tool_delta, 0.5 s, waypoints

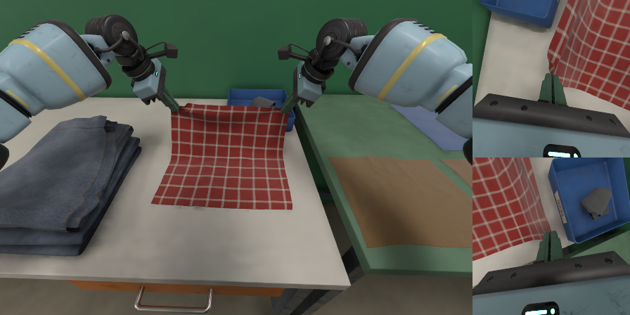R 143 266 510, -31 89 34, 14 -32 94, 2. L -181 263 515, 32 89 33, 9 32 -94, 2. Base. Head 0 42. Camera 1229, 0 67 74, 100 0 0

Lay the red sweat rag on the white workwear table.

R502335480475495502502 L479648478523499507501 B500500500 E499500
